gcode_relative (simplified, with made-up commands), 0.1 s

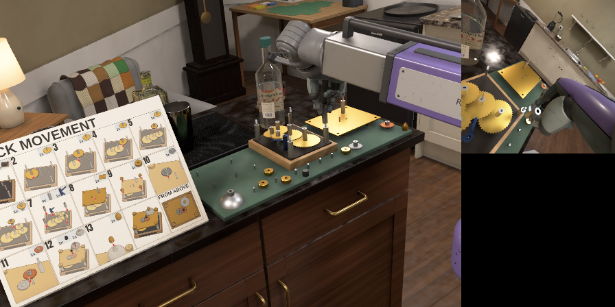R 629 222 144, -1 0 -100, 52 -85 0, 6, tips 15 37 122, 23 58 122, 6 57 123, -8 30 70, -17 31 62. Base. Camera -412 626 599, 88 -13 -45, -21 -97 -12

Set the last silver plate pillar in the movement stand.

G91 G1 X17.8 Y4.7 Z0.5 A-0.1 B-0.3 C4.1 S0.0
M100 (ring) 0.1 0.0 -1.1
M100 (little) 0.1 0.0 -1.2
